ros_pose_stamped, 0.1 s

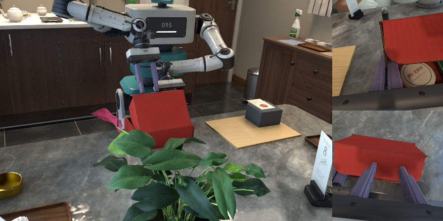R 459 -170 193, 52 5 -85, 10 -99 0, 52. L 497 -38 103, 90 10 -43, 12 -99 1, 2. Base. Camera 1671 -544 660, -86 32 -40, 33 94 5
right_pose: {position: {x: 0.4589, y: -0.1699, z: 0.1928}, orientation: {x: -0.962, y: -0.048, z: -0.269, w: 0.015}}
right_gripper: {position: 0.0515}
left_pose: {position: {x: 0.4974, y: -0.0382, z: 0.1032}, orientation: {x: -0.845, y: -0.052, z: -0.532, w: 0.026}}
left_gripper: {position: 0.0023}
base: {forward: 0.0000, left: 0.0000, turn_left: 0.000}

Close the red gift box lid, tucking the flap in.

right_pose: {position: {x: 0.4673, y: -0.1702, z: 0.1763}, orientation: {x: -0.963, y: -0.048, z: -0.266, w: 0.014}}
left_pose: {position: {x: 0.4978, y: -0.0382, z: 0.1037}, orientation: {x: -0.847, y: -0.053, z: -0.529, w: 0.026}}
left_gripper: {position: 0.0000}
